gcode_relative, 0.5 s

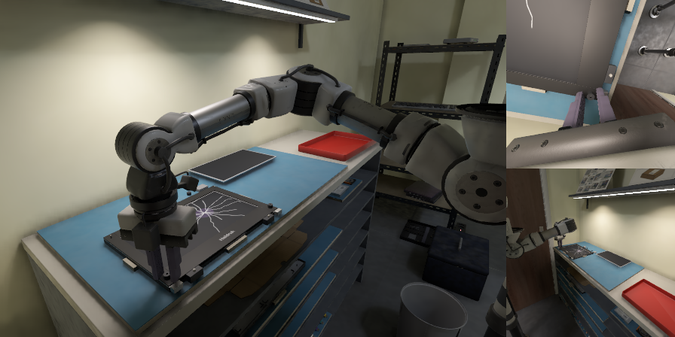R 672 269 41, 0 0 -100, -94 -33 0, 22. Base. Camera 337 512 376, 50 -79 -36, -85 -53 -2

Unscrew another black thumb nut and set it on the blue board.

G91 G1 X-0.2 Y0.2 Z-0.1 A0.0 B0.0 C55.7 S5.7
